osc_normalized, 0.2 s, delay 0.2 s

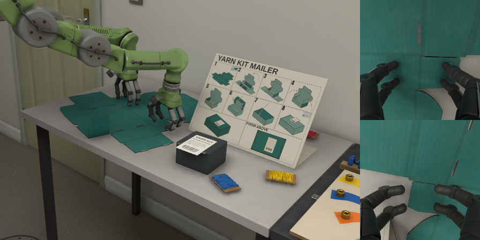R 622 -173 21, -4 17 -98, -24 96 17, 47, tips 18 -32 131, 18 31 131, -18 31 131, -18 -32 130. L 634 128 17, 1 0 -100, 0 100 0, 79, tips 19 48 147, 18 -47 147, -18 -48 147, -18 49 147. Base. Camera -149 -1330 642, 54 74 -40, 82 -57 5

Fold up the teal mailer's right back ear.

[0.004, 0.006, -0.060, 0.001, -0.001, 0.007, 0.26, 0.000, 0.000, 0.000, 0.000, 0.000, 0.000, 0.000, 0.000, 0.000, 0.000, 0.000, 0.000, 0.000, 0.000, 0.000, 0.000, 0.000, 0.000, -0.27, 0.000, 0.000, 0.000, 0.000, 0.000, 0.000, 0.000, 0.000, 0.000, 0.000, 0.000, 0.000, 0.000, 0.000, 0.000]
